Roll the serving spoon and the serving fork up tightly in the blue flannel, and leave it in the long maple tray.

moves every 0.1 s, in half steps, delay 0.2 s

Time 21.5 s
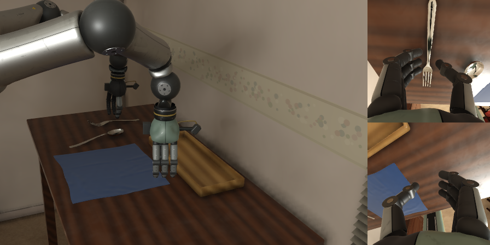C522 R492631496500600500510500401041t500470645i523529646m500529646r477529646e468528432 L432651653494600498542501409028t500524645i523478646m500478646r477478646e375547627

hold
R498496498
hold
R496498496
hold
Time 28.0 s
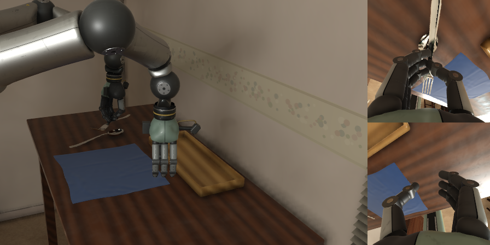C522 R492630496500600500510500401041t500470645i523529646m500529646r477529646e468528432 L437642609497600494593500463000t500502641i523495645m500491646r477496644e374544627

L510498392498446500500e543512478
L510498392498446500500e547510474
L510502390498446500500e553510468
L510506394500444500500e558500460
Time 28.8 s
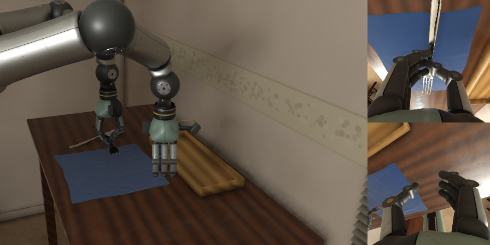C522 R492630496500600500510500401041t500470645i523529646m500529646r477529646e468528432 L443645563502600494592500538000t500502641i523495645m500491646r477496644e395547614

L501524472500492500500
L498510488
hold
hold
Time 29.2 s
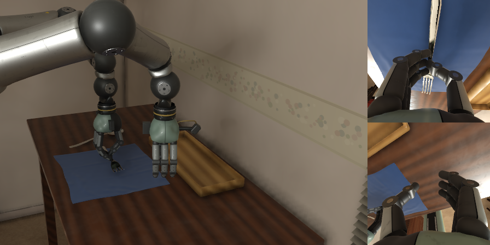C522 R492630496500600500510500401041t500470645i523529646m500529646r477529646e468528432 L444652554503600494589500546000t500502641i523495645m500491646r477496644e400551609

hold
hold
hold
hold
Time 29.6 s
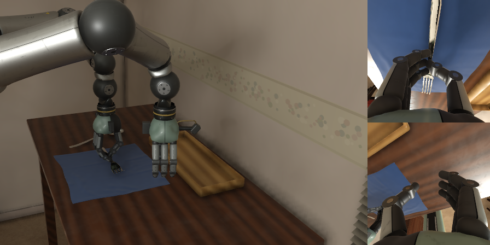C522 R492630496500600500510500401041t500470645i523529646m500529646r477529646e468528432 L444652554503600494589500546000t500502641i523495645m500491646r477496644e400551609

L498500502
hold
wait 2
L496508502
L494518502498498500500
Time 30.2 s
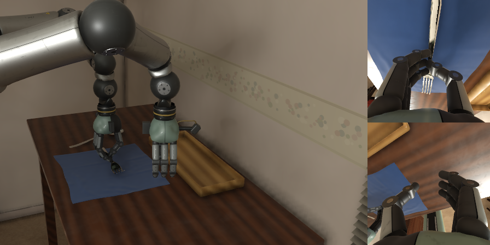C522 R492630496500600500510500401041t500470645i523529646m500529646r477529646e468528432 L444652554503600494589500546000t500502641i523495645m500491646r477496644e400551609

L494518504
L494514504
hold
hold
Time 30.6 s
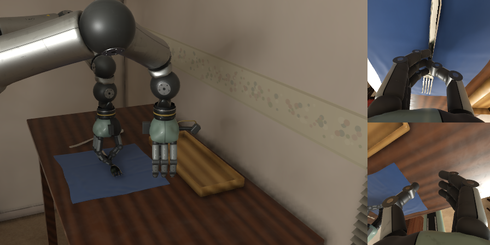C522 R492630496500600500510500401041t500470645i523529646m500529646r477529646e468528432 L443656555503600493588501547000t500502641i523495645m500491646r477496644e399554610

hold
Lt500483488i500509495m500513494r500508496
Lt500495496i500501498m500505497r500500499
Lt500510503i500492502m500496500r500491502
Lt500516504i500488502m500493500r500488502
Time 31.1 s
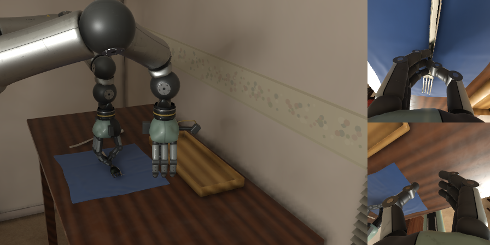C522 R492630496500600500510500401041t500470645i523529646m500529646r477529646e468528432 L443656555503600493588501547000t500502641i523495644m500490646r477496644e399554610

Lt500518505i500488503m500494501r500488503
Lt500512503i500493501r500493501
Lt500505501i500498500
L498500500
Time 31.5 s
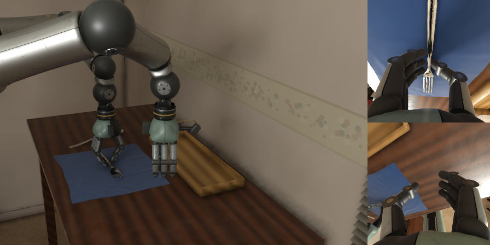C522 R492630496500600500510500401041t500470645i523529646m500529646r477529646e468528432 L443656555503600493588501547016t500517645i523483647m500484646r477484646e399554610

hold
hold
Lr500501500
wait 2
L498472502t500504500i500496500m500496500r500496500
L496446508502502498500t500506500i500494500m500493500r500493500
L491432528504514498500i500494500m500494500
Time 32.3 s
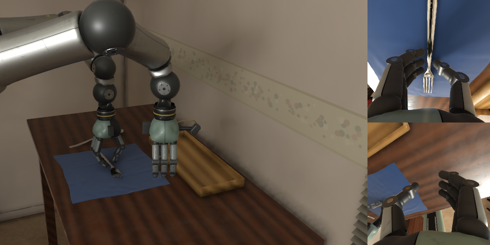C522 R492630496500600500510500401041t500470645i523529646m500529646r477529646e468528432 L443656555503600493588501547017t500518645i523483646m500484647r477484646e399553611

L486432553504528496500
L485452569504540494500
L483476581504550492500e440474542
L482492589504554490500
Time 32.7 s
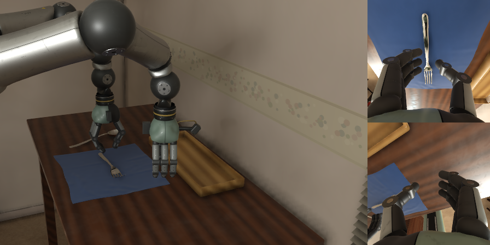C522 R492630496500600500510500401041t500470645i523529646m500529646r477529646e468528432 L442642563505600495594497533029t500524645i523477646m500477647r477477646e390544617

L480496595504556490500
L480498595504558490500
L480498595504558490500
L480498595502558490500
